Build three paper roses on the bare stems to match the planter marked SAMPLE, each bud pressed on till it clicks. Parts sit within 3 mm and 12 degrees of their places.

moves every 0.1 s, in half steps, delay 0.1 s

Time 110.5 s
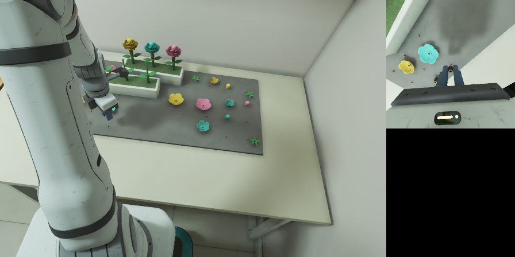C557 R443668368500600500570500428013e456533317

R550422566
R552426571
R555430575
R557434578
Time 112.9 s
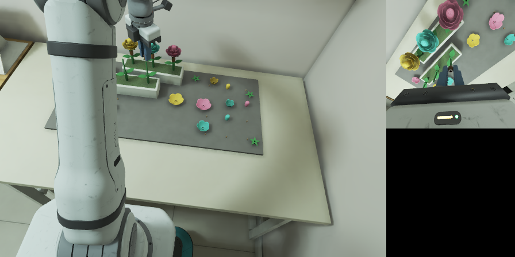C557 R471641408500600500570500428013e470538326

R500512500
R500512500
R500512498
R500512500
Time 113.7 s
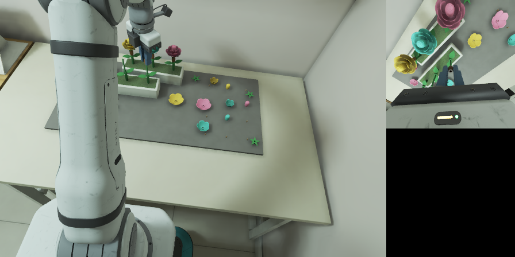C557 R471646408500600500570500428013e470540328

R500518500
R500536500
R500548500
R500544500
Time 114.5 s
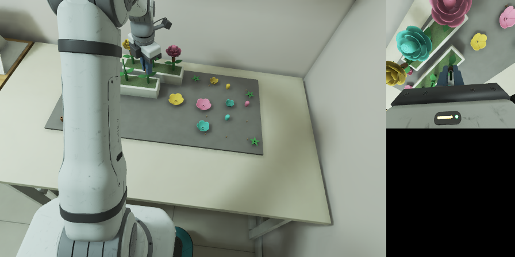C557 R472657408500600500570499428012e470543332

R500502500
hold
hold
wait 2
R500478500
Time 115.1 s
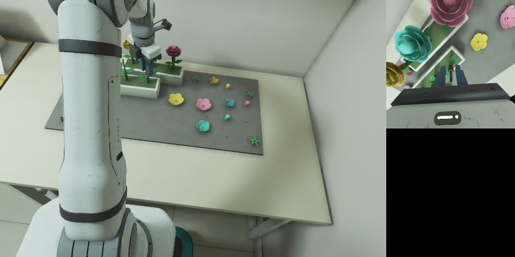C557 R472657408500600499570500428023e470544333

R500456500
R500436500
R494434499500502500500
R465434501500510500500
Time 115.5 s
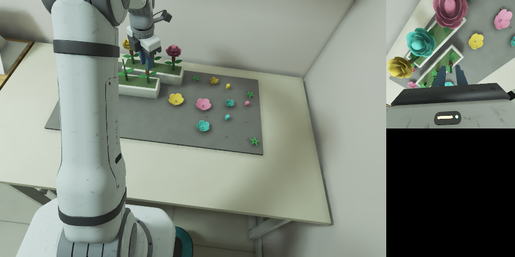C557 R471648408500600500570500428023e470541330

R433442504500518500500
R410464506500524500500
R412490507500522500500
R437512504500516502500
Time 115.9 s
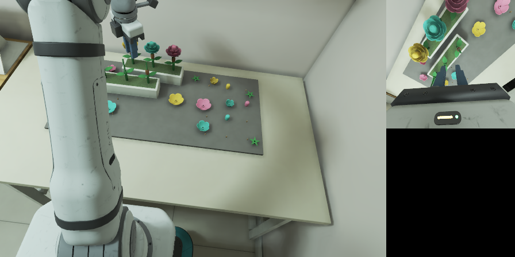C557 R458639409500600500560500420023e465538326

R465522503500508502500
R488518500500504500500
hold
hold
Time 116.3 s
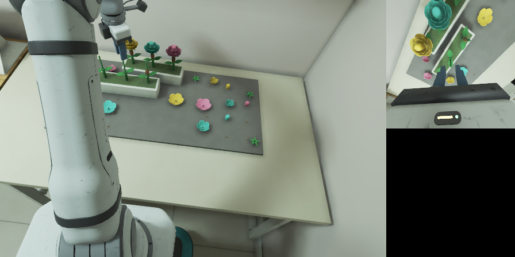C557 R451642410500600500555500417023e461540328

hold
hold
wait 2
R500524500
R500548500
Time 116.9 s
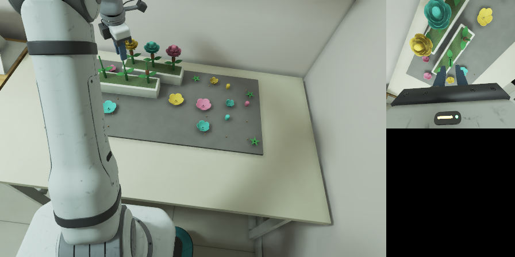C557 R451642409500600500555500417023e461540328

R500562500
R500556500
R500548500
R500542500
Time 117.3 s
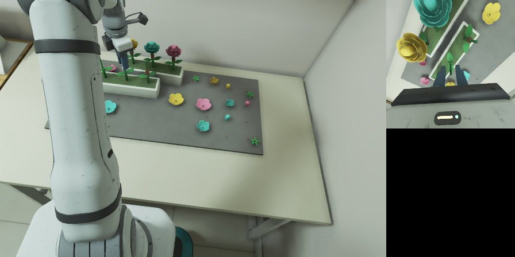C557 R451654409500600500555500417023e461543332

R500534500
R500526498
R500512500
hold
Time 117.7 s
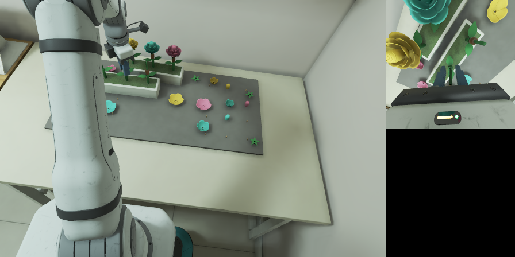C557 R451660409500600500555500417023e460546335

R500500500
R500500500500500502497
hold
R502500500500500500500
hold
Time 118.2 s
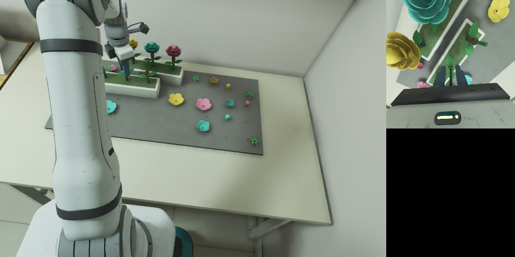C557 R451660410499600500555500417023e461546335

R500498498500500500497
hold
R500498500500500500497
hold
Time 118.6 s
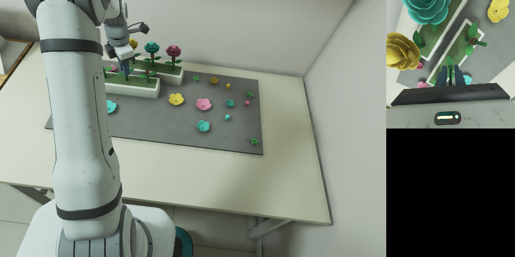C557 R452660409500600500555500417017e461546335

R500500500500500500497
hold
R500500500500500500497
hold
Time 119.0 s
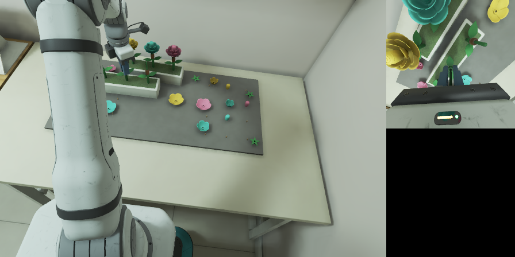C557 R452660409500600500555500417012e461546335

hold
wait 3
R500500500500508500500
R500500500500518500500
R500500500500522500500
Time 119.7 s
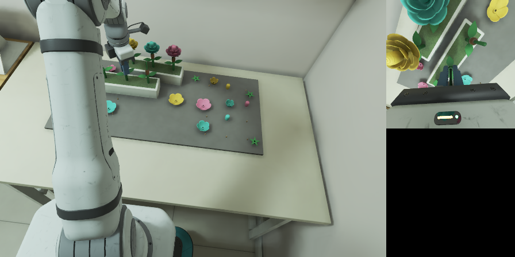C557 R452660410500600500553500415011e461546335

R500500500500522500500
R500500500500522500500
R500500500500520500511
R500500498500514500500
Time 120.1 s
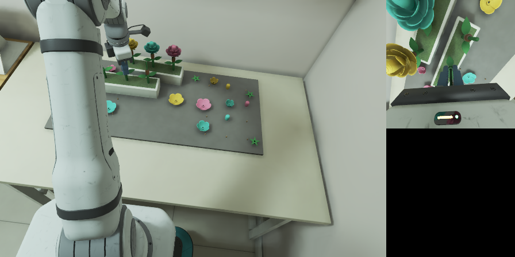C557 R452660410500600500539500408011e461546335

hold
hold
R500500500
hold
hold
